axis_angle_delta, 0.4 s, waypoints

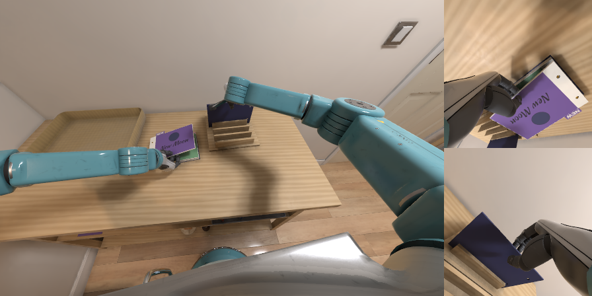R 683 -165 157, 29 -19 -94, 95 -5 30, 18, tips 15 31 124, 21 63 125, 4 64 125. L 542 117 70, 94 -15 -31, 34 32 88, 0, tips 18 -58 114, 21 -69 127, 4 -73 126. Base. Head -11 52. Camera 145 -15 547, 61 -12 -79, -20 -98 0

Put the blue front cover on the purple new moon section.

right position: 0.0 0.0 0.0; gripper: 2.0; thumb: 0.0 -0.2 0.1; index: 0.0 0.2 0.0; middle: 0.0 0.1 0.0
left position: -0.1 0.0 -0.4; rotation: 0.37 -0.88 0.31 0.1; thumb: 0.4 -1.3 -1.0; index: -0.1 1.3 -0.3; middle: 0.0 0.4 -0.1
base: 0.0 0.1 0.0
